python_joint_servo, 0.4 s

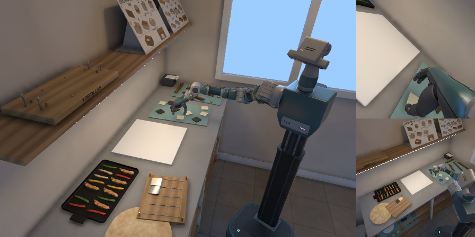R joints -50 37 73 82 62 -57 -5, 98 -744 78, 1 0 -100, 60 -80 0, 63, tips 15 8 124, 24 85 126, 6 86 125, -10 40 66, -22 39 60. Torso joints 795. Base. Camera 1265 270 1009, -64 -56 -53, -67 74 3
arm.servo_j([-0.878, 0.650, 1.268, 1.426, 1.074, -0.986, -0.082])
arm.gripper.move(0.063)
arm.move_thumb(0.015, 0.008, 0.124)
arm.move_index(0.024, 0.085, 0.126)
arm.move_middle(0.006, 0.086, 0.125)
arm.move_ring(-0.010, 0.040, 0.066)
arm.move_little(-0.022, 0.039, 0.060)
torso.move(0.795)
base.move(0.000, 0.000, 0.000)

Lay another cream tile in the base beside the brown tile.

arm.servo_j([-0.862, 0.652, 1.280, 1.275, 1.150, -0.937, -0.250])
arm.move_thumb(0.015, 0.009, 0.124)
arm.move_index(0.024, 0.086, 0.126)
arm.move_middle(0.006, 0.085, 0.125)
arm.move_little(-0.021, 0.040, 0.059)
